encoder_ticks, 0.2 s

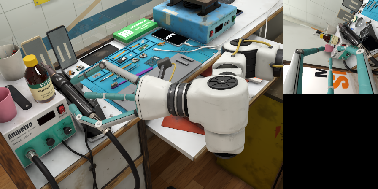R joints 105 -7 -83 114 3 -96 -89, 652 309 979, 89 42 -17, -24 11 -96, 48, tips 0 -30 199, 27 15 199, -26 15 199. Torso joints 77. Base. Camera 235 498 1339, 57 -49 -65, -70 -71 -8
3243,1969,1108,3343,2083,951,1032,48,0,-30,199,27,15,199,-26,15,199,77,0,0,2048

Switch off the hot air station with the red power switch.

3246,1967,1111,3346,2085,944,1030,48,0,-30,199,27,15,200,-26,15,199,77,0,0,2048
